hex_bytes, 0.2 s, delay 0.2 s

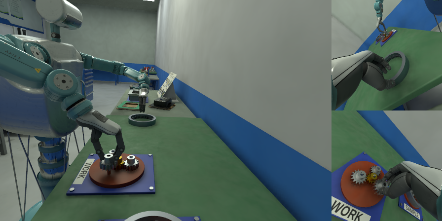R -147 271 448, 2 100 -2, 100 -2 2, 14, tips 15 33 124, 24 62 125, 6 61 125. L -126 297 1044, 4 98 -21, -17 21 96, 31, tips 15 -23 124, 24 -70 126, 6 -70 125. Base. Camera 1231, 2 27 96, 100 -7 0

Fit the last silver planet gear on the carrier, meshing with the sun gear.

7FF807879800800800FFF800800800800800800800800800800800800800800800AD8800800800800800800800800800800800800
